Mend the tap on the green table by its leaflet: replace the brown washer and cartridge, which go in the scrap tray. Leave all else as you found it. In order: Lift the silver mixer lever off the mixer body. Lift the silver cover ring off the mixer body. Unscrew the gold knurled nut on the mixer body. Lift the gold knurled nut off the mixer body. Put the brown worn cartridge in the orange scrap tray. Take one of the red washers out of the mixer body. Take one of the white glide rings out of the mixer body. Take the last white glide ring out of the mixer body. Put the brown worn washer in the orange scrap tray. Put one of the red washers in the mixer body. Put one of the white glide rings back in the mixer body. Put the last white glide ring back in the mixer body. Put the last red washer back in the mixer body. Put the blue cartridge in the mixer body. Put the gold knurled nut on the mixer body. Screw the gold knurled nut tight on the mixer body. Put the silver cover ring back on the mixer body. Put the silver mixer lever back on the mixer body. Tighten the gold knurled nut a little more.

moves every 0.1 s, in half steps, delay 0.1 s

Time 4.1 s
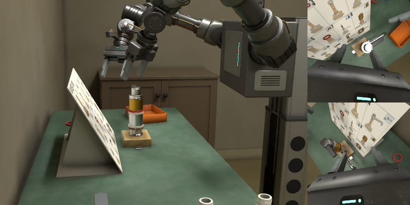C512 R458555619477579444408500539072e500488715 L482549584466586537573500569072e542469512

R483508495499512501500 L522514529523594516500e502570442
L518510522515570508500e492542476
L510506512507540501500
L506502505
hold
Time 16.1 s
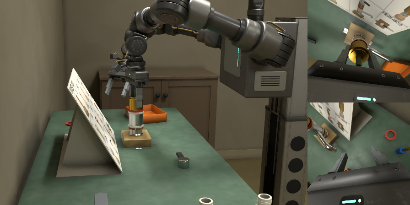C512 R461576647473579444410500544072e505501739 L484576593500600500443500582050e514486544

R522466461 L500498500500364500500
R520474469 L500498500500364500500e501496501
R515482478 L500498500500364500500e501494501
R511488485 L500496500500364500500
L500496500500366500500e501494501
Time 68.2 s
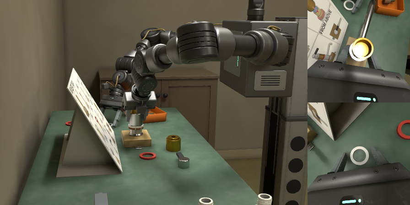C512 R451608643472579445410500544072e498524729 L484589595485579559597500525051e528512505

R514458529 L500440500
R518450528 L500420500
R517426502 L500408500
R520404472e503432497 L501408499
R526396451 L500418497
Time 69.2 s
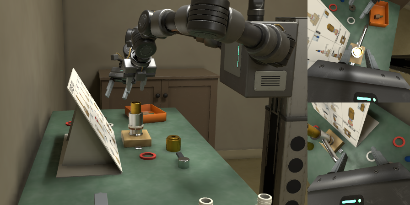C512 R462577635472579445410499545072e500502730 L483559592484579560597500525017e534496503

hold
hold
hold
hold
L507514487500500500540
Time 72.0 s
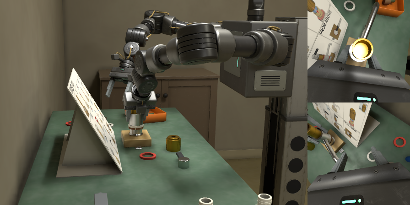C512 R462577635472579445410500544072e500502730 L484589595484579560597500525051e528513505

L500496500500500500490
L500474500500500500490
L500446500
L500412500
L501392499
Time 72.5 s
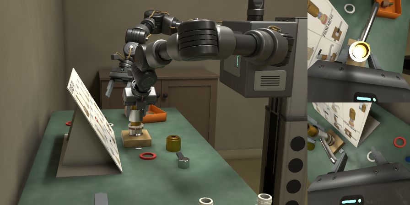C512 R462577635472579445410500544072e500502730 L484581595484579559597500525051e529508504

L500386500e518430498
L498398496e520434499
L492414473
L485430445
L476442413
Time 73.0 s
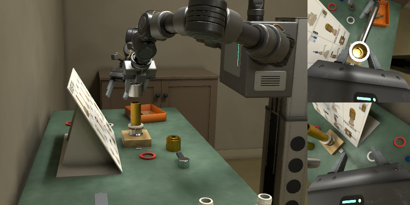C512 R462577636472579445410500544072e500502730 L483559591484579559597500525051e535495502

L471450398
L470456388
L468460387
L468464387
L467466385
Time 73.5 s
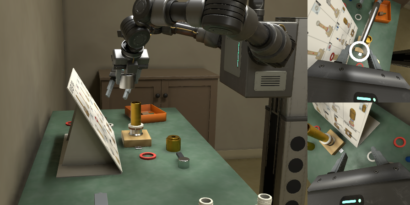C512 R462577635472579445410500544072e500502730 L476548566485579560597500525051e545492495

L468468390
L470470397e507472507
L475474418
L483482441
L492490471
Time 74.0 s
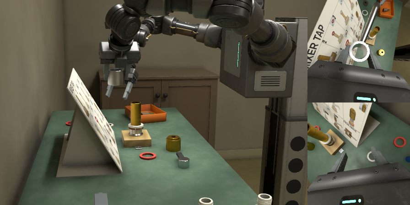C512 R462577635472579445410500544072e500502730 L470542544484579560597500525051e547487495

L497496489
hold
hold
R514500488
R529502475
R550504457
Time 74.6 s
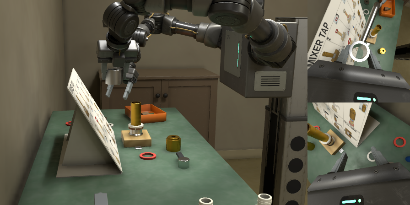C512 R464577633472579445410500544072e500502728 L469541543484579559597500525051e547486496

R563504446
R572506436
R575506430
R573510429
R568512426e484494417
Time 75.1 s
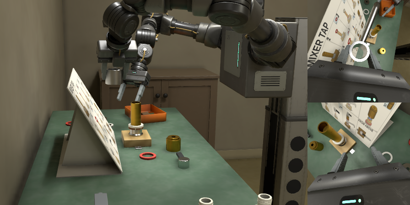C512 R478579621472579445410499544072e496502716 L469542543484579559597500525051e547486496

R563518422e486496409
R553524418
R525534422500498500500
R493540431
R472546439
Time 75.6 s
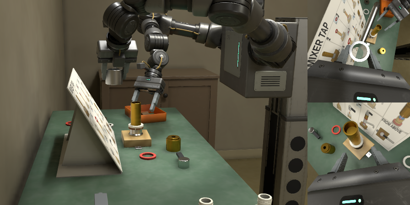C512 R489584603472579445410499544072e494505696 L470542542484579559597500525051e547486496

R471544446
R478536456
R486524468
R492512482
hold
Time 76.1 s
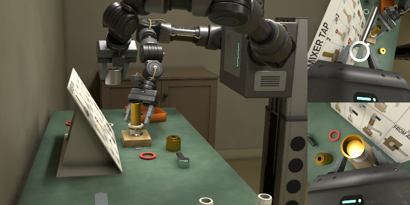C512 R484593592473579445410500544072e493513687 L469542542484579559597500525051e547486496

R499500501
hold
hold
hold
R500500500500500500460
R500500500500500500460
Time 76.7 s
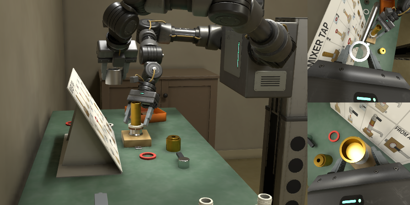C512 R484593592473579445410500544072e493513687 L469542542484579559597500525051e547486496

R500500500500500500460
hold
R501498501500500500460
R501498501500500500490
R500494500500500500490
R500472500500500500490
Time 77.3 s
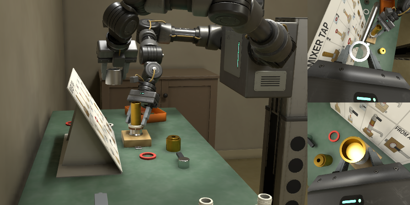C512 R484593592473579445410500544054e493513687 L469542542484579559597500525051e547486496

R500442500
R500406500e510424507
R500384500e516408506
R500380500e519408512
R506390503500496500500e519422515
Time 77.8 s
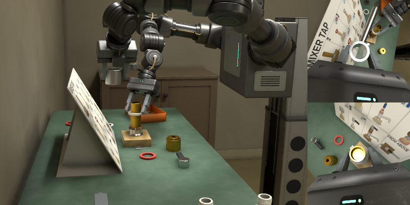C512 R484575592473579445410500544054e496497688 L469542543484579559597500525051e547486496

R532422513500488500500e515444528
R561452528500478500500e510462539
R588500540500468500500e501496550
R598538544500462497500
R595574541500458497500
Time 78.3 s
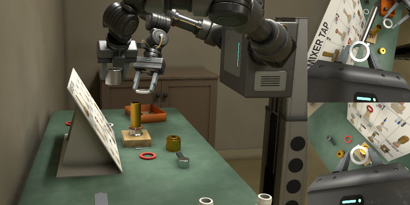C512 R495563597481579441405499530054e497491697 L470542542484579559597500525051e547487496

R584590536500454497500
R571604532500454500500
R562610527500454500500
R553616525500458500500e489600515
R546618521500460500500e493596510
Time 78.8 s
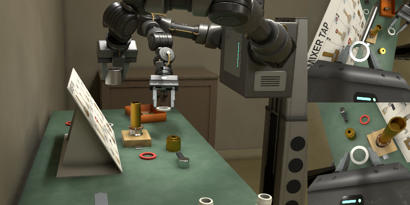C512 R513585605503579438400500494054e493512704 L469542543484579559597500525051e547487496

R532610516500470500500
R516592506500480500500
R504566501
R501542501
R500518500
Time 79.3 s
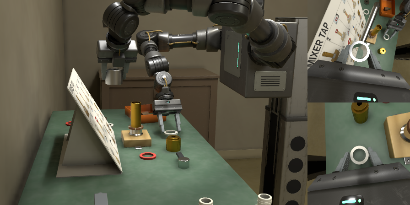C512 R518607607515579440403500476054e493528704 L469542543484579559597500525051e547487496

hold
hold
hold
R501500501500500500518
hold
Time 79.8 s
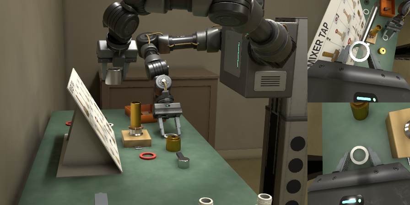C512 R518609607515579440403500476058e493529704 L469542543484579559597500525051e547487496

hold
hold
R500496503
R496480513
R490460526500504500500
R476442529500516500500
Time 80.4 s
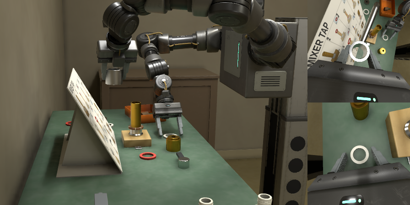C512 R518607608515579440403500476072e493526707 L469542542484579559597500525051e547487496

R461438524500528500500
R450438511500538500500e504446520
R443444500500542500500e501448501
R440448491500544500500e501448490
R439454487500544500500
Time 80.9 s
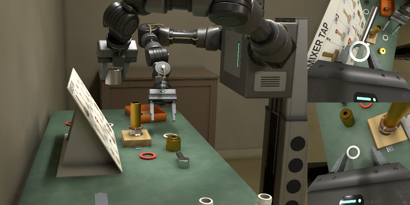C512 R508593612499579439400500502072e494514711 L469542543484579559597500525051e547486496

R435460482500546500500
R435464476500544500500
R436480463500542500500
R438500452500540500500
R448528439500526500500
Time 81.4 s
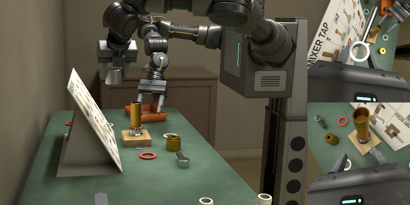C512 R493585606478579443407501536072e493508701 L470542543484579559597500525051e547487496

R455546431
R465550438
R475540453e499530450
R489522474
hold
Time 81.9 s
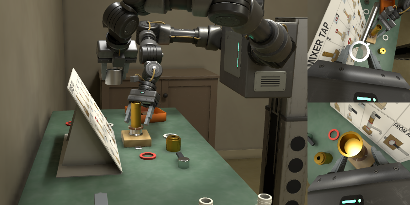C512 R484595592474579445410501544072e493515687 L469542542484579559597500525051e547486496

hold
hold
hold
R501500501500502500460
R501498501500502500460
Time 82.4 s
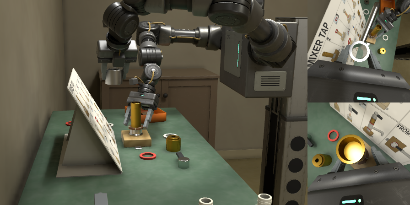C512 R484595592474579445410500544072e493515687 L469542543484579559597500525051e547486496

R501498501500500500460
R500498500500500500460
R499500501500500500490
R500500500500500500490
R500488500500500500490
